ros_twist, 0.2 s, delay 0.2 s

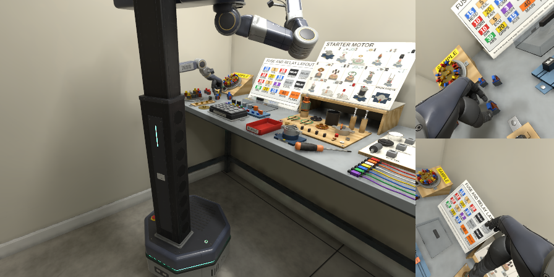R 462 -372 1237, 0 0 -100, 100 0 0, 96, tips 15 -12 123, 21 106 124, 4 106 125, -13 107 122, -28 104 102. L 551 83 908, 6 -3 -100, -87 48 -7, 11, tips 14 -28 125, 15 -65 126, 6 -44 74, -10 -40 66, -22 -39 60. Base. Camera -862 -655 1267, 79 46 -40, 50 -87 -1

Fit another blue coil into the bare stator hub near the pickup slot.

right_twist: {linear: {x: 0.000, y: 0.000, z: 0.000}, angular: {x: 0.00, y: 0.00, z: 0.00}}
right_gripper: {position: 0.096}
right_thumb: {thumb_x: 0.000, thumb_y: 0.000, thumb_z: 0.000}
right_index: {index_x: 0.000, index_y: 0.000, index_z: 0.000}
right_middle: {middle_x: 0.000, middle_y: 0.000, middle_z: 0.000}
right_ring: {ring_x: 0.000, ring_y: 0.000, ring_z: 0.000}
right_little: {little_x: 0.000, little_y: 0.000, little_z: 0.000}
left_twist: {linear: {x: 0.000, y: 0.000, z: 0.000}, angular: {x: 0.00, y: 0.00, z: 0.00}}
left_gripper: {position: 0.003}
left_thumb: {thumb_x: 0.005, thumb_y: -0.031, thumb_z: 0.000}
left_index: {index_x: 0.007, index_y: 0.034, index_z: 0.000}
left_middle: {middle_x: 0.000, middle_y: 0.000, middle_z: 0.000}
left_ring: {ring_x: 0.000, ring_y: 0.000, ring_z: 0.000}
left_little: {little_x: 0.000, little_y: 0.000, little_z: 0.000}
cmd_vel: {linear: {x: 0.000, y: 0.000}, angular: {z: 0.00}}
